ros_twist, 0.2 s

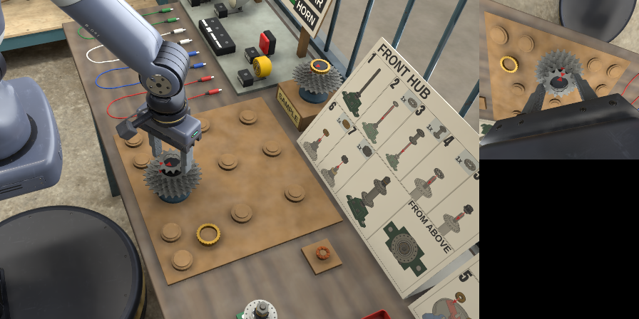R 370 -190 105, 0 1 -100, -56 83 0, 60. Base. Camera 213 -766 828, 30 56 -77, 92 -40 7

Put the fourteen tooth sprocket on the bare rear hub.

twist: {linear: {x: 0.002, y: 0.000, z: -0.013}, angular: {x: 0.00, y: 0.00, z: 0.00}}
gripper: {position: 0.048}
cmd_vel: {linear: {x: 0.000, y: 0.000}, angular: {z: 0.00}}
